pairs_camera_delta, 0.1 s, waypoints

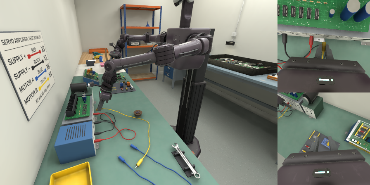R -253 -256 1199, -41 90 -16, -79 -27 55, 32. L -245 98 833, -38 88 28, -31 -41 86, 12. Base. Camera 505, 0 -91 -43

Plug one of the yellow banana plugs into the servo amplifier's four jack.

R: position x=+0 y=+0 z=-1 rotation rx=+0.1 ry=+0.0 rz=+0.0 | L: position x=-14 y=+2 z=-4 grip=-12 | base forward=+0 left=+0 turn_left=+0.0
